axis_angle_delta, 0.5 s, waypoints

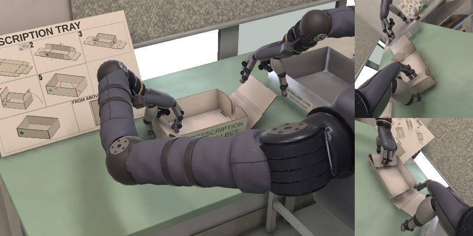R 522 -100 139, 5 2 -100, 93 37 5, 96, tips 15 -12 123, 24 104 125, 6 106 125, -10 41 67, -21 39 62. L 601 156 48, -1 -9 -100, 10 99 -9, 45, tips 15 -18 124, 24 -77 125, 6 -78 125, -10 -40 66, -22 -39 59. Base. Camera -473 782 882, 72 -44 -54, -53 -84 -1

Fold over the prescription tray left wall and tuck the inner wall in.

right position: 0.0 0.1 0.0; rotation: 0.28 0.49 -0.82 0.1; thumb: 0.0 0.0 0.0; index: 0.0 0.2 -0.1; middle: 0.0 0.0 0.1; ring: 0.0 0.0 0.0; little: 0.0 0.0 -0.2
left position: 0.0 0.3 -0.3; rotation: -0.99 0.12 0.00 4.7; gripper: 3.0; thumb: 0.0 -0.8 -0.1; index: 0.0 0.6 0.0; middle: 0.0 0.6 -0.1; ring: 0.0 0.0 -0.2; little: 0.1 -0.1 -0.2
base: 0.0 0.0 0.0
